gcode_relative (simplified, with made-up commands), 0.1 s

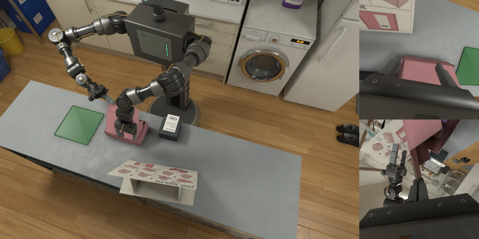R 501 -108 222, 16 95 -27, -74 -7 -67, 2. L 637 48 158, 25 -10 -96, 6 -99 12, 89. Base. Camera 949 548 1261, -42 -21 -88, -41 91 -2

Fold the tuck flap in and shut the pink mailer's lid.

T1 G91 G1 X0.0 Y0.0 Z0.0 A0.0 B0.0 C0.0 S0.0
T2 G91 G1 X3.2 Y-18.4 Z-10.7 A0.5 B1.0 C0.2 S88.9
